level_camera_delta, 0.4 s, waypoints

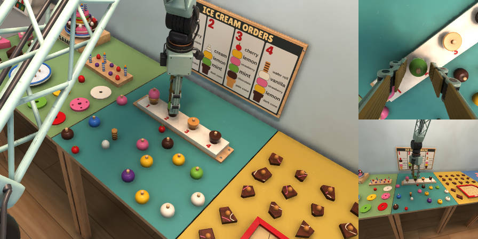R 51 796 962, 0 100 0, 8 0 -100, 56. Camera 883, 6 67 74, 100 -9 0

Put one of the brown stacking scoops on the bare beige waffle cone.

R499447487500500500503
